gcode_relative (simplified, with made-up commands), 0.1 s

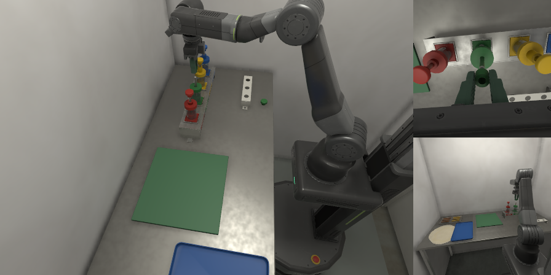R 629 -237 254, 0 0 -100, 0 -100 0, 20. Base. Camera 433 556 824, 12 -61 -78, -99 -17 -2

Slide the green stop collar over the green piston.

G91 G1 X0.0 Y0.2 Z-6.2 A0.0 B0.0 C0.0 S0.0
